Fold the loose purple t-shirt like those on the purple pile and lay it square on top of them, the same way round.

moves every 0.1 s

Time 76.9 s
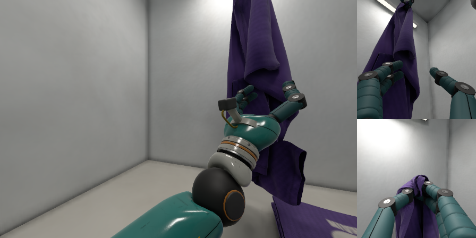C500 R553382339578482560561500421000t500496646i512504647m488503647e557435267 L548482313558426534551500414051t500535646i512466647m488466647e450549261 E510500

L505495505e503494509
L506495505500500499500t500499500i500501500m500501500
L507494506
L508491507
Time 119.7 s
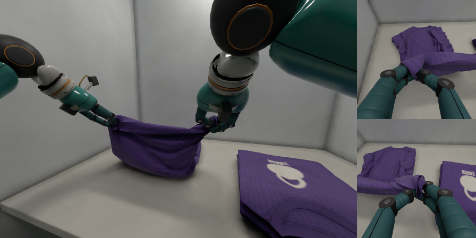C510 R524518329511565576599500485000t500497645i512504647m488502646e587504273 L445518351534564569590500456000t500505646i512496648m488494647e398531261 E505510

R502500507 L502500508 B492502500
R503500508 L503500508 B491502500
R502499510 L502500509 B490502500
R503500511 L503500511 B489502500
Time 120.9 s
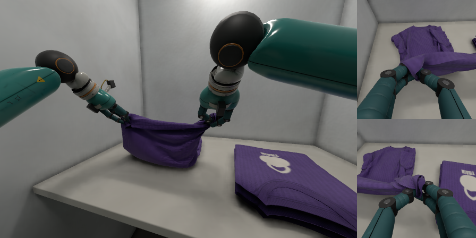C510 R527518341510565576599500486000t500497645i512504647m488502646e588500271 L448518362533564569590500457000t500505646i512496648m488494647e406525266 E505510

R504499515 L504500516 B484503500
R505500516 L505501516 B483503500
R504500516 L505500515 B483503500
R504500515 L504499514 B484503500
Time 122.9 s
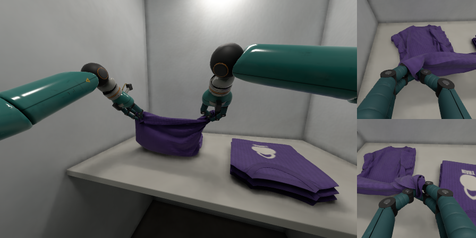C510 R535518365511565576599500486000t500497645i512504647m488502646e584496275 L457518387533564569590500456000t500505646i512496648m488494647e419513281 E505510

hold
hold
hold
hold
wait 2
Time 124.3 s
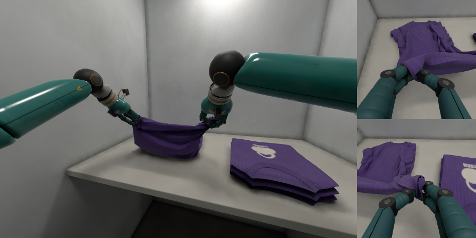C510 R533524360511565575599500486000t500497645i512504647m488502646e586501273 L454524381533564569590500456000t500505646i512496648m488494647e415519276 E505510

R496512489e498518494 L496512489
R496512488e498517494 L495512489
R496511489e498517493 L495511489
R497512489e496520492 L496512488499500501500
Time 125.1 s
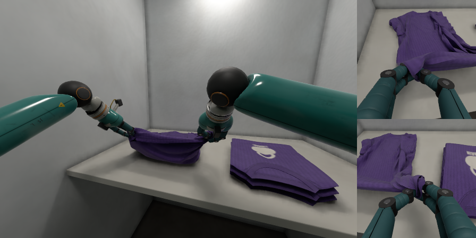C510 R530535350511566575599500486000t500497645i512504647m488502646e583517266 L451535371533566568590500456000t500505646i512496648m488494647e410529267 E505510

R497512488 L496512489
R496512489 L496511489
R496512489499500500500e496515491 L496512488
R496512489e494519489 L496512488499500500500
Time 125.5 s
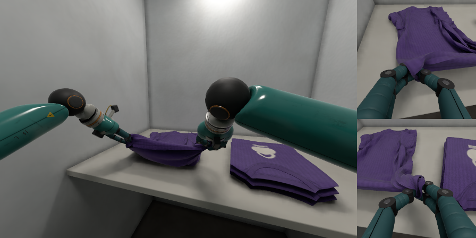C510 R528540345511566574599500486000t500497645i512504647m488502646e582522263 L449540366533566568590500456000t500505646i512496648m488494647e407533261 E505510

R497512489e496516490 L496512489
R497512489e499511492 L496512489
R497512488 L496512489
R496512488e496513490 L496512488e498509487
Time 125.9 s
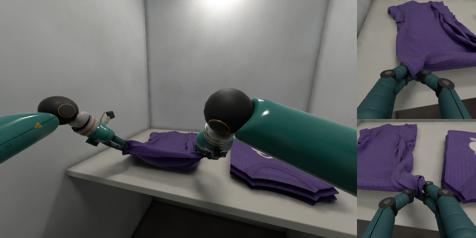C510 R526545340511566574599500486000t500497645i512504647m488502646e581528259 L448545362533566567590500456000t500505646i512496648m488494647e405536256 E505510

R496512489e493517487 L496512488499500501500e499509488
R496511489499501501500e494515488 L496512489
R497511490 L496511490
R498509491 L497509491
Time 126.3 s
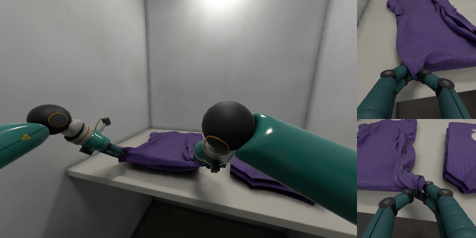C510 R525551335511567573599500485000t500497645i512504647m488502646e579534254 L446551357533567567590500456000t500505646i512496648m488494647e404539251 E505510

R498507493 L497507494
R498505495 L498505496
R499503498
hold
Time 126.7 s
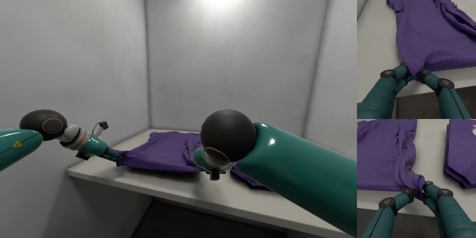C510 R524553333511567573599500485000t500497645i512504647m488502646e579536253 L445553355533567567590500456000t500505646i512496648m488494647e403540249 E505510

L500500500
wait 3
R499500500 L498500500
R497500500500499500500 L497501499
R494501499 L495502499
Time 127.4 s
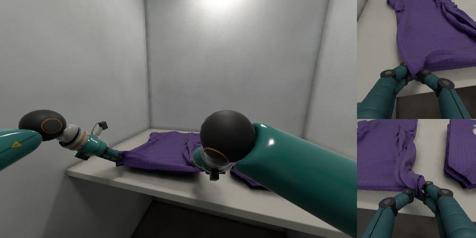C510 R524553333510567573599500486000t500497645i512504647m488502646e578536253 L444553355533567567590500456000t500505646i512496648m488494647e403540248 E505510

R492502499499499500500 L493502499499499500500
R491502499499499500500 L492503498
R490502499499499500500 L491504498
R490502498499498500500 L491504498499499501500
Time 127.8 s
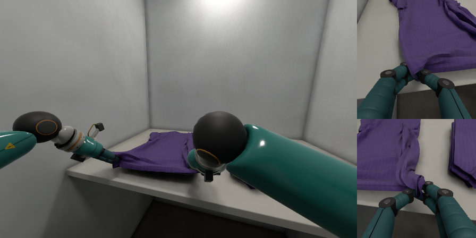C510 R520554332509568573599500487000t500497645i512504647m488502646e576536254 L441554354532567566590500457000t500505646i512496648m488494647e401540247 E505510

R490501499 L490503498
R490502499500499500500e495498503 L491503498
R489503499499499500500 L491503499500499500500
R489503499499498500500 L491503499499499500500
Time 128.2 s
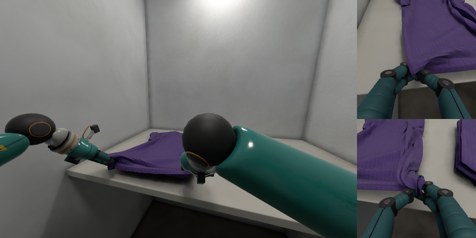C510 R515555332508569572599500489000t500497645i512504647m488502646e573536255 L437556353531568566591500458000t500505646i512496648m488494647e399540246 E505510

R489502498 L491504498499499500500
R490501498500499500500 L491503498
R490502499499499500500 L490503498499499501500
R490502499499498500500 L490503498e499501497
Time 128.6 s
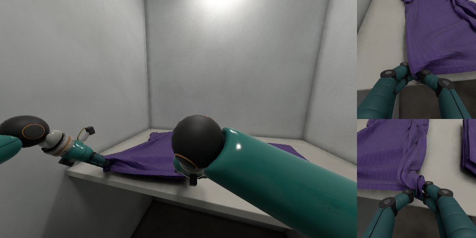C510 R511556331506569572600500491000t500497645i512504647m488502647e570536255 L433557353530569566591500459000t500505646i512496648m488494647e397540244 E505510

R490502499499498500500 L491503498499499500500
R489502499 L491503498499499500500
R489502499499499500500 L490503499
R490502499499498500500 L490504498500499501500
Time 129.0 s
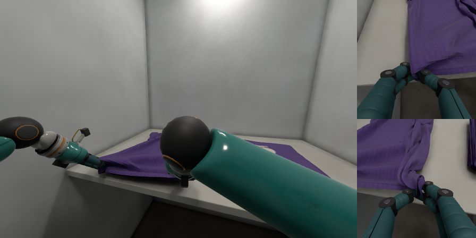C510 R506557331505570571600500494000t500497645i512504647m488502647e566536256 L429559352529570565592500460000t500505646i512496648m488494647e397540243 E505510

R490502499 L491504498
R490502498500499500500e496498503 L492502499499499500500
R492502499500499500500 L493502499499499500500
R495502500499499500500 L495502499
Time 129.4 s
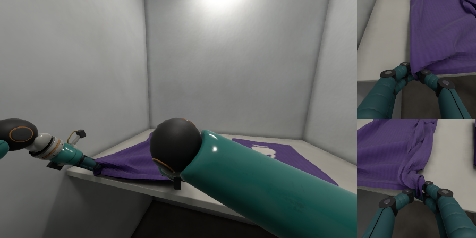C510 R502558331503570571600500495000t500497645i512504647m488502647e564535257 L426560352527571565592500461000t500505646i512496648m488494647e395539242 E505510

R496501500 L497501499
L498500499
R499500499
hold
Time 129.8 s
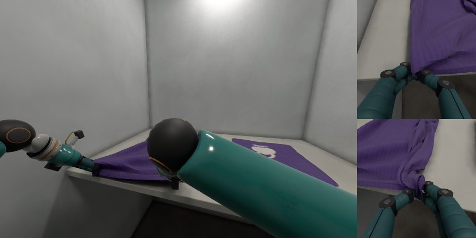C510 R501558331503571571600500496000t500497645i512504647m488502647e564535257 L425561351527571565592500462000t500505646i512496648m488494647e395539241 E505510

R500500500
hold
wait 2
R499499500 L501498500
R498499500 L502496500
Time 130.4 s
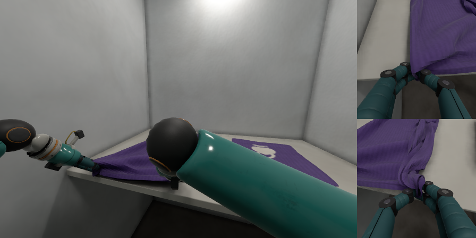C510 R500558331503571571600500496000t500497645i512504647m488502647e563535257 L425560351527571565592500462000t500505646i512496648m488494647e395539242 E505510

R497499501 L503494501
R497499501500499500500 L505493501500501500500
R496498501 L506491500500502500500
R495499501 L507490500500502500500
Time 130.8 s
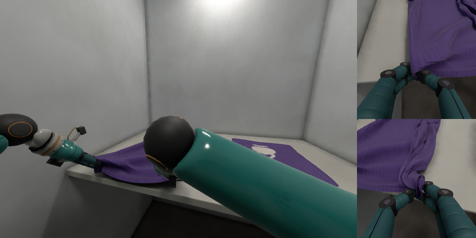C510 R499557331502571571600500497000t500497645i512504647m488502647e562535257 L427557351528571565592500460000t500505646i512496648m488494647e394538243 E505510

R495499501 L507491500500502500500
R495499501500499500500 L508492499500502499500
R496499501 L508494499500502499500
R495499501 L508495499500502500500
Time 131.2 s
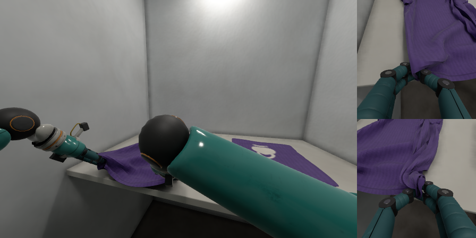C510 R497557331502571571600500498000t500497645i512504647m488502647e561534258 L430554351530571564590500457000t500505646i512496648m488494647e394537244 E505510

R495499501 L509497499e505502503
R495500502 L509498499500502500500
R495500502500499500500 L510500498
R495500501 L509500498500502500500
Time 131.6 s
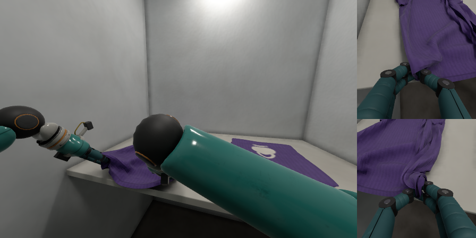C510 R495557332501571571600500498000t500497645i512504647m488502647e559534258 L435553350532571563589500455000t500505646i512496648m488494647e396538245 E505510

R495501501 L510500497
R495501501 L511500497500502500500
R495501501 L511500497
R495501501500499500500 L511500497500501500500
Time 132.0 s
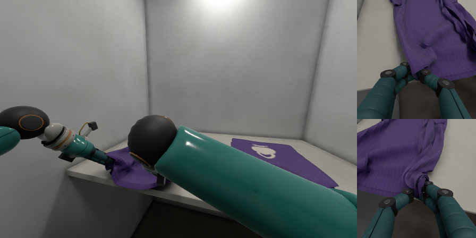C510 R492557333501571571600500499000t500497645i512504647m488502647e557533259 L439553349533570563588500453000t500505646i512496648m488494647e397539245 E505510

R495501501 L511500497499502500500
R496501501 L511500497
R496501502 L510500497500502500500
R496501502 L510500497e506504500
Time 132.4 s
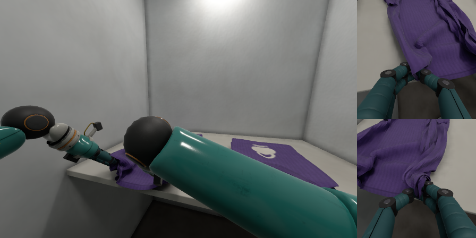C510 R491558333501571571600500499000t500497645i512504647m488502647e555533259 L444553347535571561587500451000t500505646i512496648m488494647e398539246 E505510

R496501501500499500500 L510500498500501500500
R496502501 L509501498500501500500
R496502501 L509502498500501500500
R496502501 L509503497
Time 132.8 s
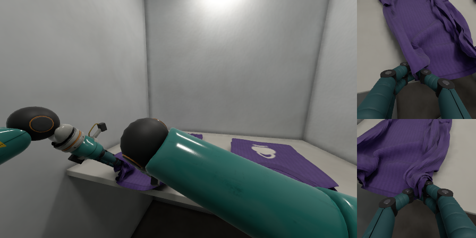C510 R489559334500571571600500500000t500497645i512504647m488502647e554533259 L448554346536571561586500450000t500505646i512496648m488494647e400540246 E505510

R496502501500499500500 L509504497500501500500
R497503501 L508506498
R497503501500499500500e501498502 L508506498
R497503501 L508507498500501500500
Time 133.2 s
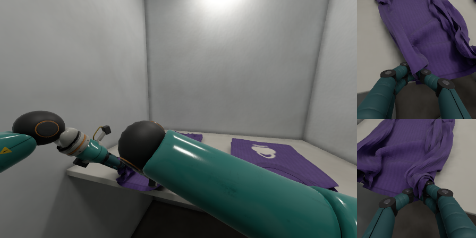C510 R487560334499571571600500501000t500497645i512504647m488502647e553532259 L452556345536571561586500449000t500505646i512496648m488494647e402542245 E505510

R497503501 L508508498
R496504500500499500500 L508509497
R497505500 L508509497
R498505501500499500500 L508509498500501500500
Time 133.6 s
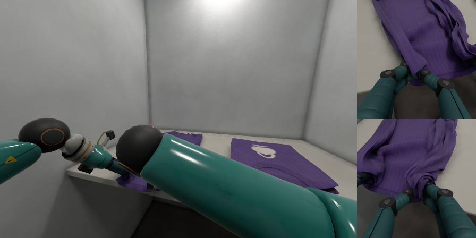C510 R486562335499571571600500502000t500497645i512504647m488502647e552532259 L455560344537571560585500448000t500505646i512496648m488494647e403543244 E505510

R498504501 L507509499
R497503500 L505508499
R498502500 L504506498
R499502500 L503504499
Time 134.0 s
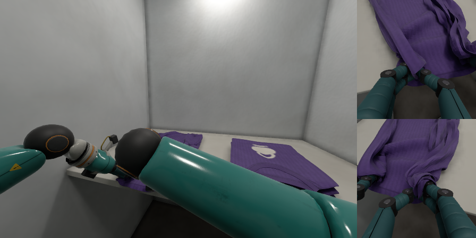C510 R485563335498571571600500503000t500497645i512504647m488502647e552533259 L457563344537571560585500447000t500505646i512496648m488494647e405544243 E505510

hold
hold
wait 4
R501499500 L498499500
R503497500 L496498501e501500500
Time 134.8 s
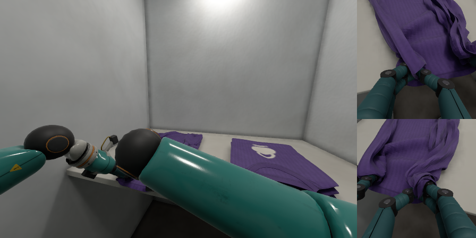C510 R485563335498571571600500503000t500497645i512504647m488502647e552533259 L457563344537571560585500447000t500505646i512496648m488494647e405544243 E505510

R505495500 L493496502500499500500
R506494500 L492495503
R507494500500501500500 L489495503500498500500
R508493500 L488495504500498500500
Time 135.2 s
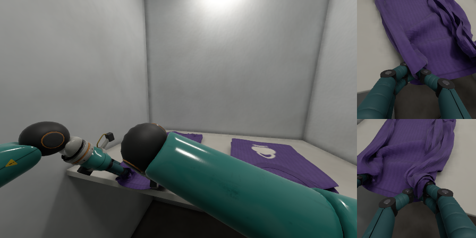C510 R488560335499571571600500502000t500497645i512504647m488502647e554533259 L453561345536571561586500449000t500505646i512496648m488494647e404544244 E505510

R509493500500501500500 L488495504500498500500
R509493499 L488495504500498500500
R508494500500501500500 L488496504500498500500
R508494500500502500500 L488497504500498500500
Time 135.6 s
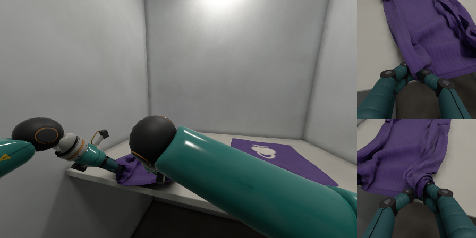C510 R492557335500571571600500501000t500497645i512504647m488502647e556533259 L448559347534571562588500452000t500505646i512496648m488494647e401542244 E505510

R508495500e507498502 L488498504500498500500
R508496500 L488498504500498500500
R508497500500501500500 L488498505500498500500
R508498499 L488499504500498500500e499499501
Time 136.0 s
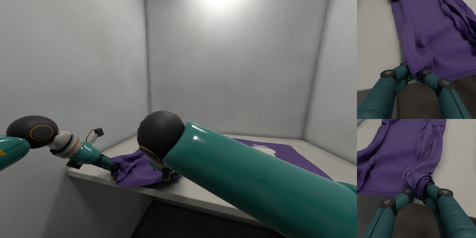C510 R495555334501570571600500499000t500497645i512504647m488502647e559533260 L442558349532571563589500454000t500505646i512496648m488494647e400541244 E505510

R508499499499501500500 L488500504500498500500
R508500500499501500500 L488501504500498501500
R508500501499502500500 L488501504500498501500
R508500500 L489502504
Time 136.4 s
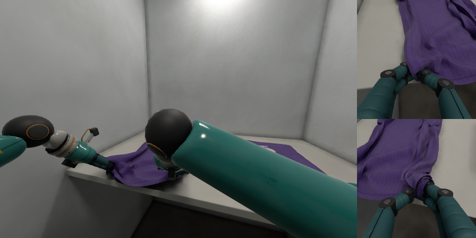C510 R499555334502571570600500497000t500497645i512504647m488502646e561533259 L437558351530571564590500457000t500505646i512496648m488494647e399540245 E505510

R508500500499501500500 L488503504500499500500
R508500500498501500500 L488504504500498500500
R508500500498501500500 L488505503500498500500
R508500500499501500500 L488506503500498500500
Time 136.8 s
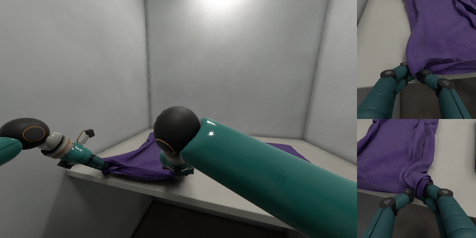C510 R502555334503573568600500496000t500497645i512504648m488502646e563533259 L432560353529571564591500459000t500505646i512496648m488494647e397539244 E505510

R508500500499502500500 L488506504
R508500500 L489506504500498500500e501501500
R507500500499501500500 L490507504e502502500
R506500500e505498502 L491507503500499500500e501501499
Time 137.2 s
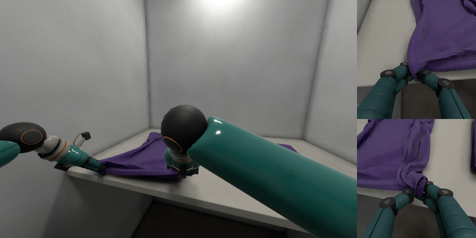C510 R506555334504574567600501494000t500497645i512504648m488502646e565534258 L427563354528571565592500461000t500505646i512496648m488494647e397539244 E505510

R504500500499501500500 L493505502500499500500
R503500500 L495503501
hold
hold
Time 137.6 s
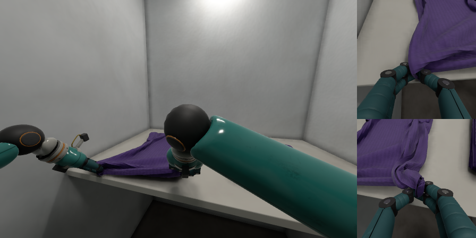C510 R507555334504574567600500493000t500497645i512504648m488502646e566533259 L426564355527571565592500462000t500505646i512496648m488494647e397539244 E505510

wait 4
Rt500530479
Rt500519487i500483490m500486491
Rt500494497i500506497m500509498
Rt500475500i500521499m500522500
Rt500470501i500525500m500526501
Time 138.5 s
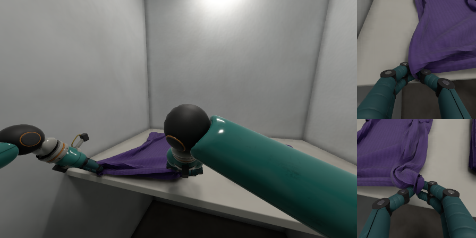C510 R507555334504574567600500493013t500484644i512515646m488514645e566533259 L426564355527571565592500462000t500505646i512496648m488494647e397539244 E505510

Rt500474501i500524500m500526501
Rt500489500i500512500m500514500
Rm500506500
hold
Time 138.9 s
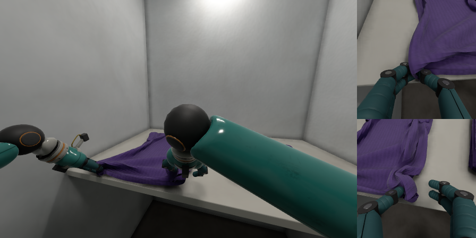C510 R507555334504574567600500493048t500467645i512531646m488532646e566533259 L426564355527571565592500462000t500505646i512496648m488494647e397539244 E505510

hold
Rt500501500
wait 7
R499498497
R498495494501500500500t500499500i500501500m500501500
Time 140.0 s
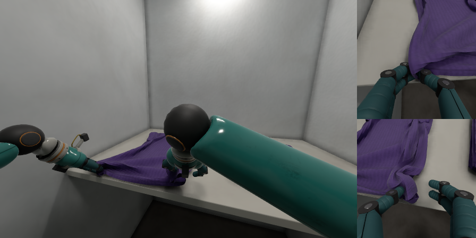C510 R507555334504574567600500493047t500468645i512531646m488532646e566533259 L426564355527571565592500462000t500505646i512496648m488494647e397539244 E505510

R497492490
R496490487502500500500t500498500i500502500m500502500
R496487486502500499500
R496485486502500499500t500498500i500502500m500502500
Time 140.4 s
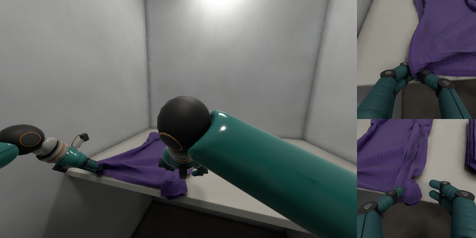C510 R505551329505572569600500493050t500466645i512533646m488533646e565534258 L426564355527571565592500462000t500505646i512496648m488494647e397539244 E505510

R498483490502500500500e500496503
R501483494503500500500e502495504
R503482497504500499500e502495504
R503482498504500499500e501496504 L500501500
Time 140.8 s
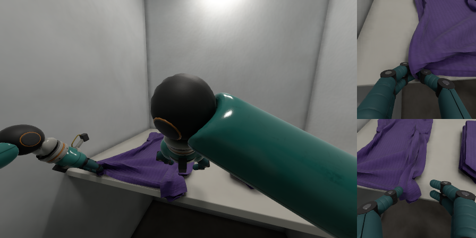C510 R505543325505569572600500493052t500465645i512534646m488534646e566533259 L426564355527571565592500462000t500505646i512496648m488494647e397539244 E505510

R503480499504501500500e502495505
R504480499504501500500
R504480500504500499500
R504479500504500499500
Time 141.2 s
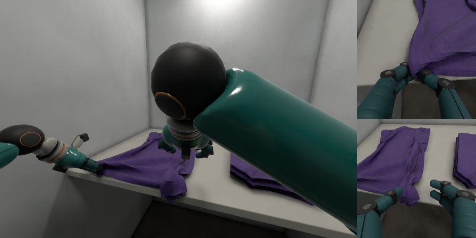C510 R507534325506565576600500493052t500465645i512534646m488534646e567530261 L426564355527571565592500462000t500505646i512496648m488494647e397539244 E505510

R505478501504500500500
R505479502504500500500
R505481502504500500500e505491506
R505483503504500500500
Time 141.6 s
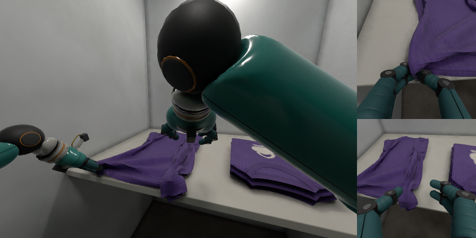C510 R509525326506560580600500493052t500465645i512534646m488534646e568527263 L426564355527571565592500462000t500505646i512496648m488494647e397539244 E505510

R504486503503500500500
R503491502
R501495501
hold
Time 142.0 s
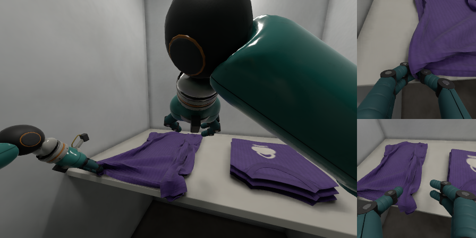C510 R510521327506558581600500493052t500465645i512534646m488534646e569526265 L426564355527571565592500462000t500505646i512496648m488494647e397539244 E505510

hold
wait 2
L499500498 B502500500
L499500496 B504499500
L498500495 B505499500
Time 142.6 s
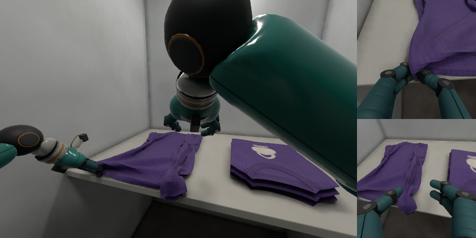C510 R510520327506558581600500493052t500465645i512534646m488534646e569526265 L425564354527571565592500462000t500505646i512496648m488494647e397540244 E505510

L498500494 B507499500
L497500491 B509498500
R500500500 L497500490 B510498500
L497500489 B511498500
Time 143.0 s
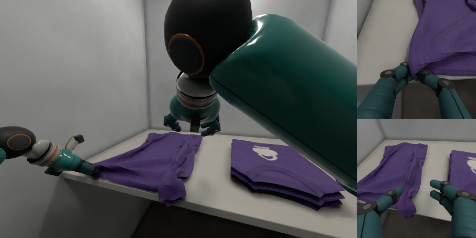C510 R510521329505558581600500494052t500465645i512534646m488534646e569526267 L424564352526571565593500463000t500505646i512496648m488494647e396540241 E505510

L496500488 B512498499
L496500486 B513497499
L496500485 B515497500
L496500485 B516497500
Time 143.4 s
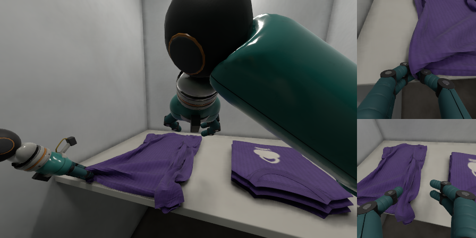C510 R510520327506558581600500493052t500465645i512534646m488534646e569525266 L423564345527571565592500462000t500505646i512496648m488494647e393541235 E505510

L496500485e497504485 B516497500
L495500484 B515497500
L495500483 B515497500
L495499484 B516497499
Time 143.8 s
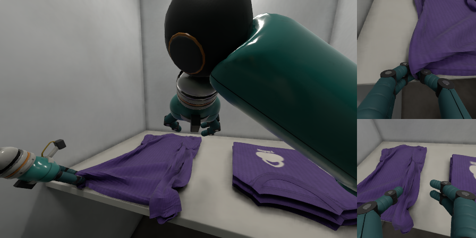C510 R509517327506558581600500492052t500465645i512534646m488534646e568522265 L420561338527571565592500461000t500505646i512496648m488494647e389538228 E505510

L496500485 B516497499
L496501486 B515498500
L496500486 B514498500
L496499486 B513497500
